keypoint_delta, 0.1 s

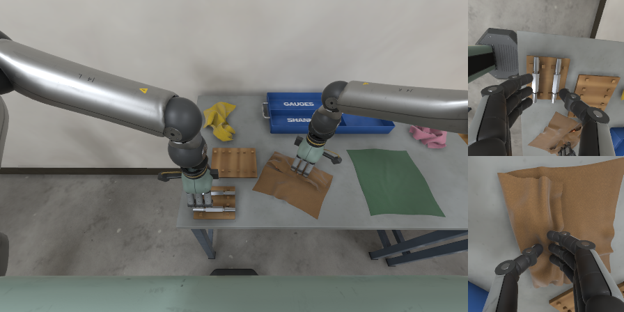R 254 633 396, -3 100 -6, -56 -7 -83, 8, tips 0 -14 145, 23 11 147, 0 11 147, -23 12 147. L -93 552 263, 0 100 7, -1 -7 100, 43, tips 0 31 145, 23 -30 147, 0 -30 147, -23 -30 147. Base. Head 0 54. Camera 672, 0 81 58, 100 0 0

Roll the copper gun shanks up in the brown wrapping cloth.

R501495498499501503495500495t500500500i500502501m500500500r500500500 L500500500500500505501500496t500500500i500500500m500500500r500500500 B500500500 E499500
